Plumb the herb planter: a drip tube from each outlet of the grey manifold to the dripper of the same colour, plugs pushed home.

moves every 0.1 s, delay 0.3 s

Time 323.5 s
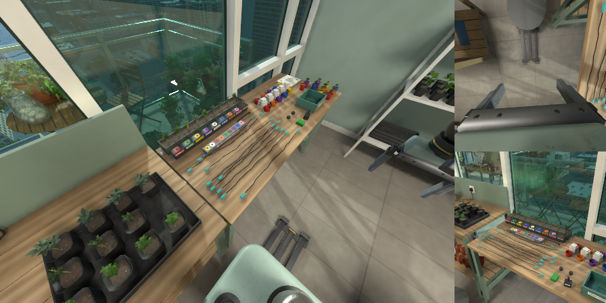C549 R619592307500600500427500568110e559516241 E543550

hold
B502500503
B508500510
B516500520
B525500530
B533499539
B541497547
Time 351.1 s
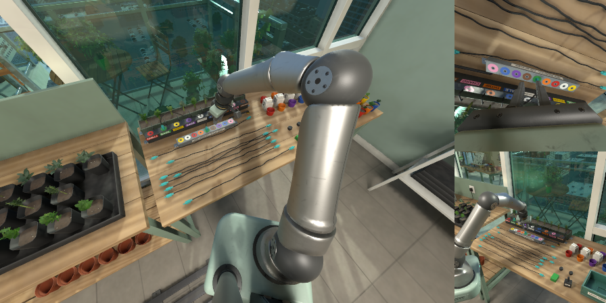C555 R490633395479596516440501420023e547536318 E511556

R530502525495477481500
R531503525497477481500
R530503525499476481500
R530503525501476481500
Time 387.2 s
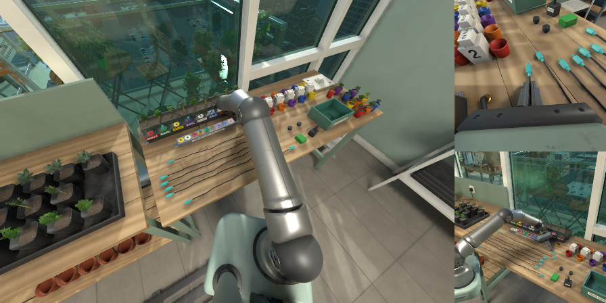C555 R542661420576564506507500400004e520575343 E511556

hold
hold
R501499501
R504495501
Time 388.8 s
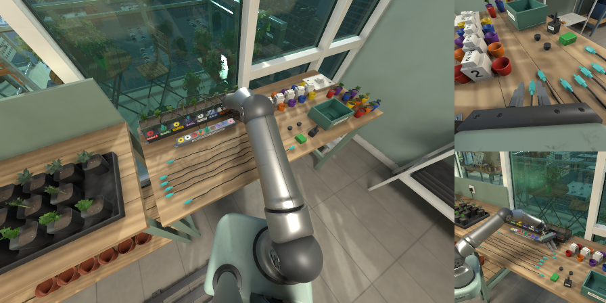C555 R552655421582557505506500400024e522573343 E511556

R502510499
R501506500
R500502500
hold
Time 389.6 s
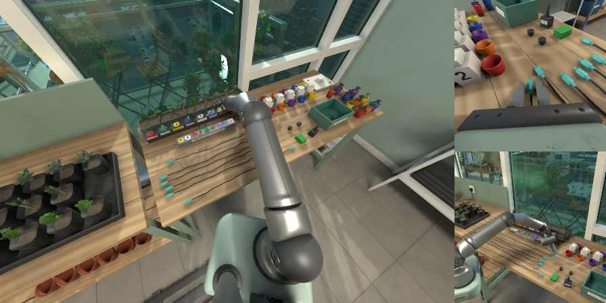C555 R554661420582557497497500400024e523581346 E511556

hold
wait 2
R500494500500501501500
R500486500501502502500
R500473502501506507500
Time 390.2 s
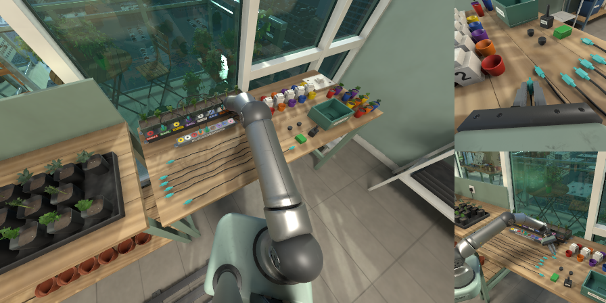C555 R554661420582557497497500400013e523581346 E511556

R499463505501510513500
R499458508503515519500
R497458510505519522500
R496462508506520524500
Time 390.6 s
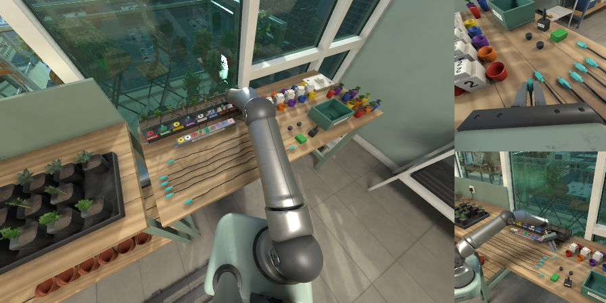C555 R554653421577564493490500400013e525577345 E511556

R494466505508520524500
R493470504510520523500
R491475506512520522500
R489478512514521521500
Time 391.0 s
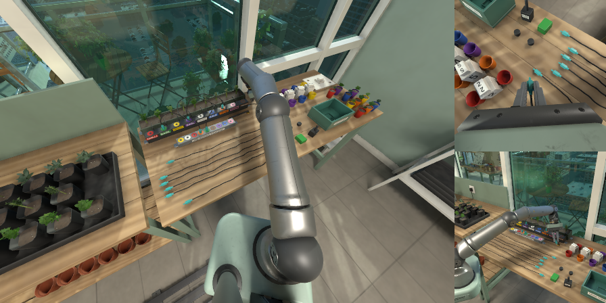C555 R552635424547586482462501407013e535576346 E511556

R487480518515521520500
R486480525517520518500
R485479531518519517500
R481478537520519516500
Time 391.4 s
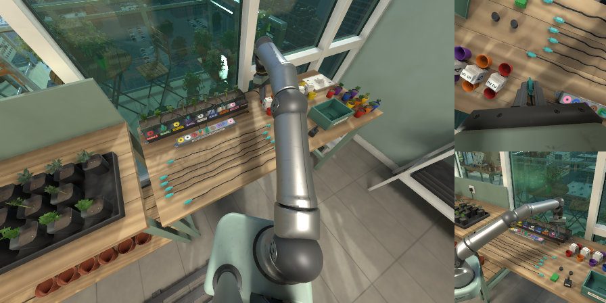C555 R548624428511599491435501424013e545570344 E511556

R477479540521517515500
R471481532523512514500e511474484
R464486519523507513500
R459495494518502509500
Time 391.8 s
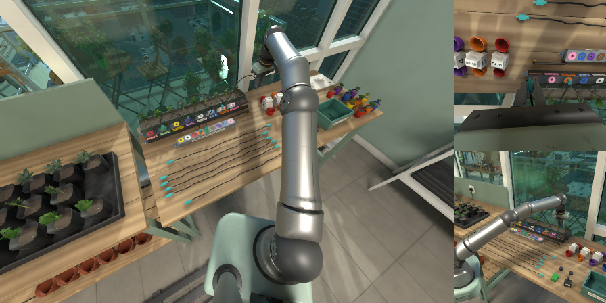C555 R540614443487597520415500447013e550566341 E511556

R458507472512500505500
R458514459506500503500
R459517454
R459519453
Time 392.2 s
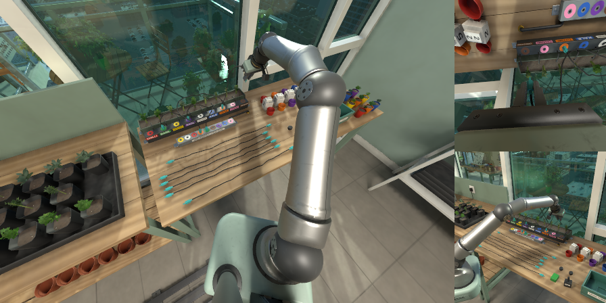C555 R524610446475584548411500455013e554551332 E511556

R459520453
R462526457
R466534461
R473542469
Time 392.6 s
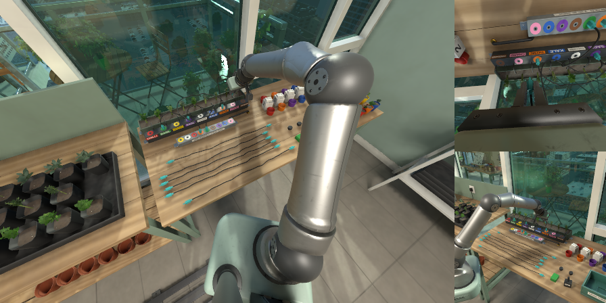C555 R506617427474582552411500455013e549536318 E511556

R480548477
R489546487
R495538494
R498525498
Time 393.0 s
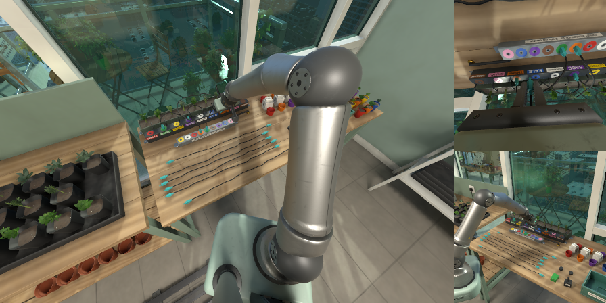C555 R492633411474582551411500455013e539532314 E511556

R499514499
R500506499
hold
hold
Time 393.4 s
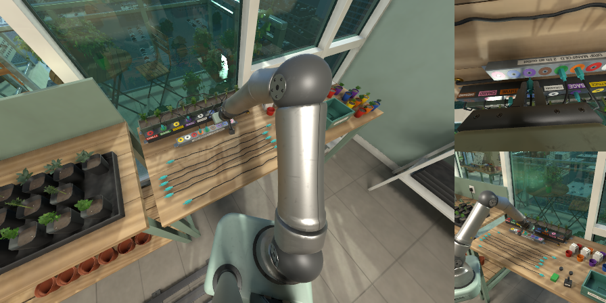C555 R490648408474582551411500455013e533537319 E511556

hold
R501501501
R501504501
R501506500
R500508499
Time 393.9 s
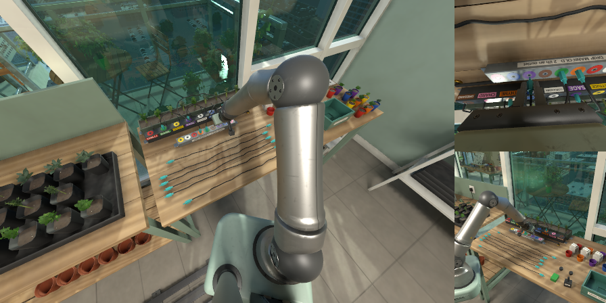C555 R490649408474582551411500455013e533538320 E511556

R500511499499500499500
R501514498497500498500
R502518498496500498500
R502522497495500498500
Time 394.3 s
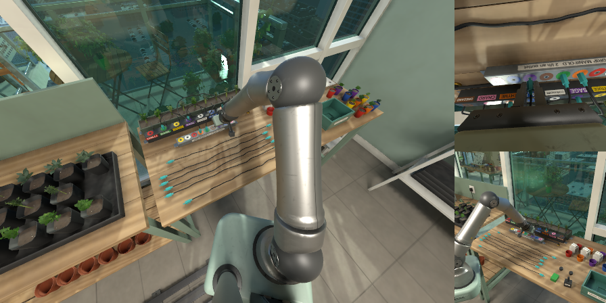C555 R490652408474582551411500455013e532539321 E511556

R502519497
R502517497496500498500
R501507498498500499500
R501498500501500501500
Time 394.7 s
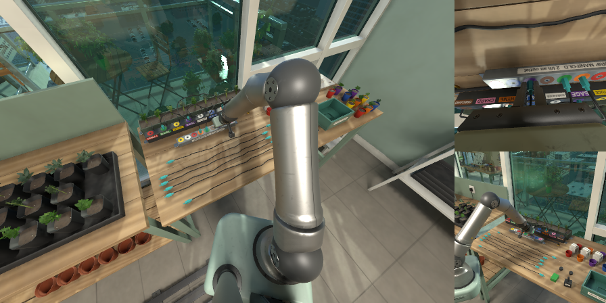C555 R490654409474582551411500455013e531540323 E511556

R501495500
hold
hold
R500500499
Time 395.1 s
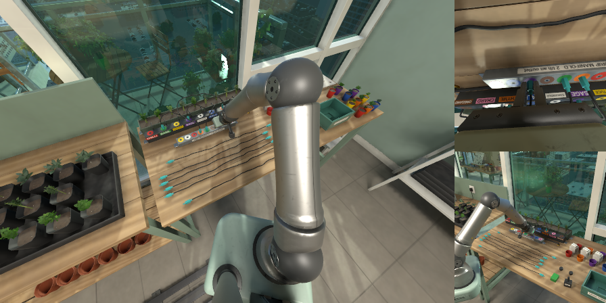C555 R490653408474582551411500454013e532540321 E511556

hold
hold
hold
R500500500
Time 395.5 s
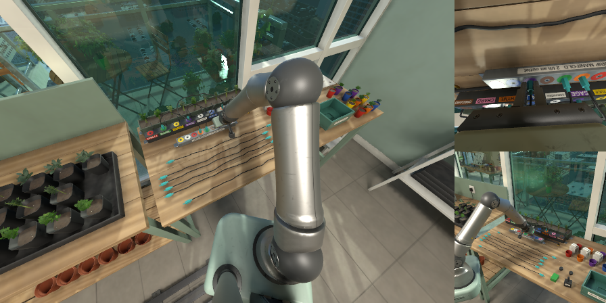C555 R490653408474582551411500455013e532540322 E511556

hold
hold
hold
R500500500500500500510
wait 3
R501498499
R502491496
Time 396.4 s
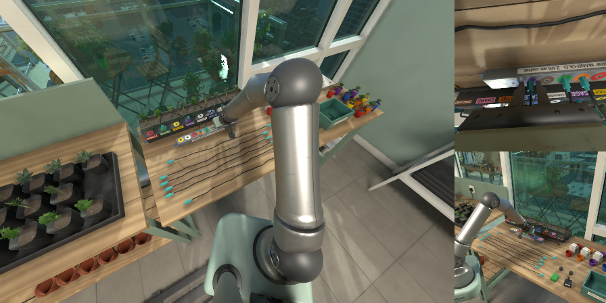C555 R490653408474582551411500455023e532540322 E511556

R505483492499499499500
R512473484496495497500
R519467477491489495500
R528466475486483491500
R536469475484479487500
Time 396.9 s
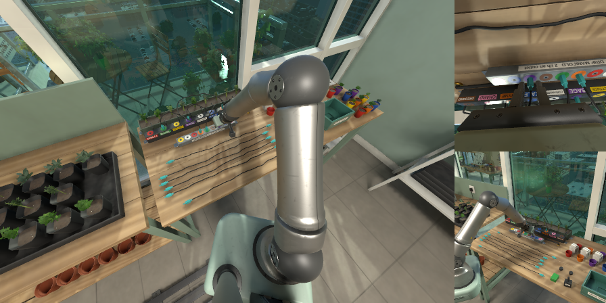C555 R491649407474582551411500454023e534537319 E511556

R543477476483477485500
R549485479484477483500
R553493483485477481500
R555498485487476480500
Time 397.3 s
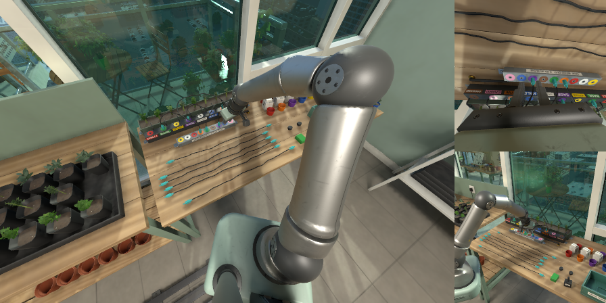C555 R503635396476593529424501435023e550531311 E511556

R556501486488476479500
R556502487490477478500
R556503487493477477500
R557503487495477477500
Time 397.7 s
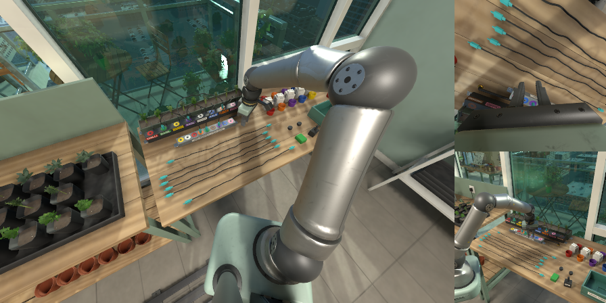C555 R525631387498600503452501412023e555531310 E511556

R557502487497477476500
R556504487499477476500
R555506487501476476500
R554510488503476476500
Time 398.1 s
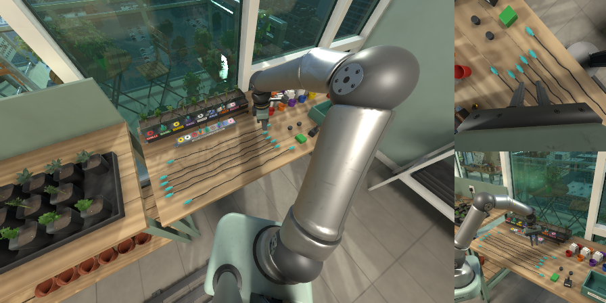C555 R550632381531595496486501401023e555530309 E511556

R547519490506477478500
R539528491507479480500
R526535493506483484500e495515525
R515537497504487489500
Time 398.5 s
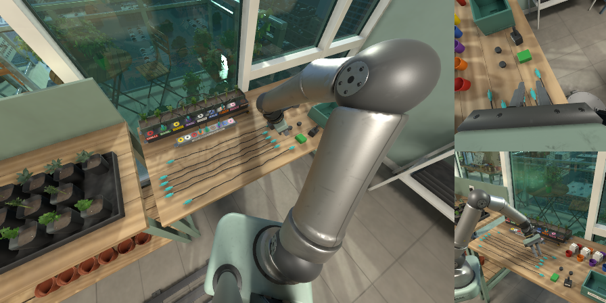C555 R574635376561578514522501402023e552526304 E511556

R506529499502492494500
R502518499501497498500
R500507499
hold
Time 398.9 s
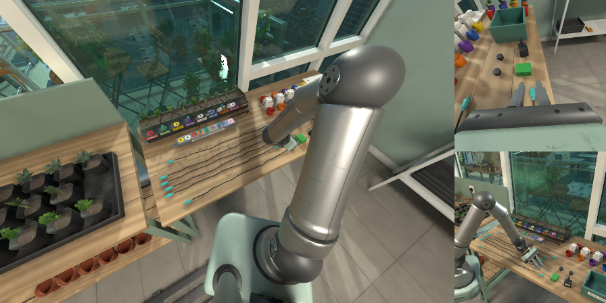C555 R587649373571559537546500411023e551532312 E511556

hold
hold
R500505500
R500511500500501500500
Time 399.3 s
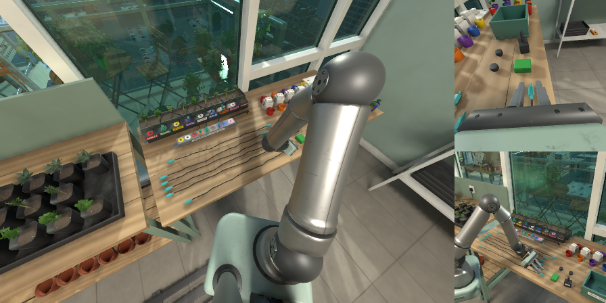C555 R587653372571558540548500412023e552535317 E511556

R500515500
R499516500
R499512500
R500507501
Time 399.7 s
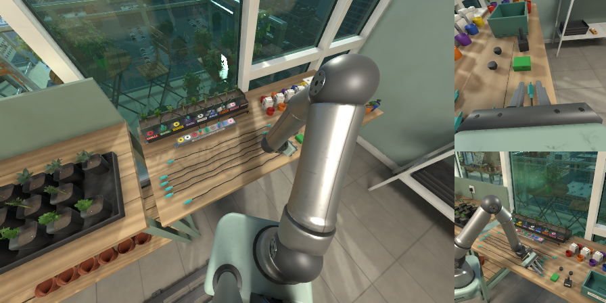C555 R587657372572558539548500412023e552537318 E511556

hold
R500501500
R500500499500500500477
hold
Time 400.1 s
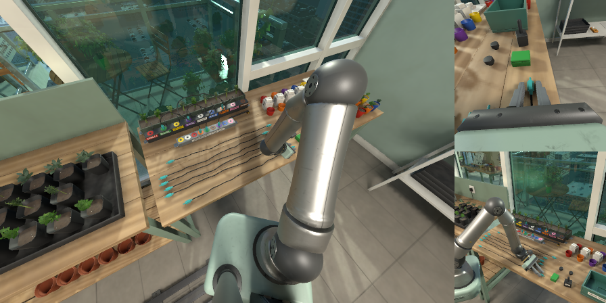C555 R587661372572558539548500412023e553541323 E511556

hold
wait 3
R499494500500501500500
R499485501
R500471501498504503500
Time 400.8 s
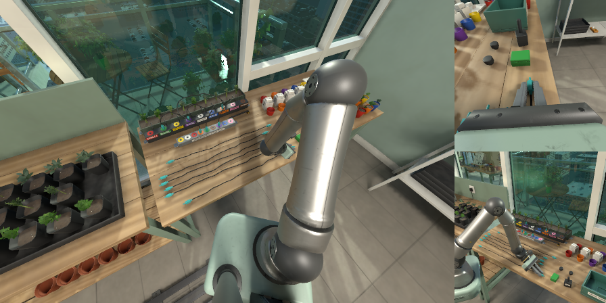C555 R587661372572558539548500412013e553541323 E511556

R500458501497508507500
R497449502496512510500
R493445505495514513500
R484447509495515515500
